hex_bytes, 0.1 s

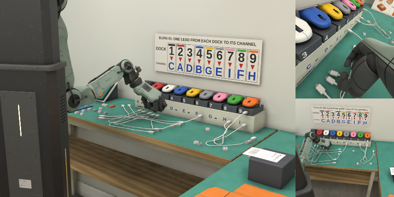R 36 513 1809, 14 93 33, 86 5 -51, 6, tips 22 38 129, 24 74 131, 8 52 90, -14 49 80. Base. Camera 552, 0 24 97, 100 0 0

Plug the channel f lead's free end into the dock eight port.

800800800800800800F28800800800800800800800800800800800800800800800
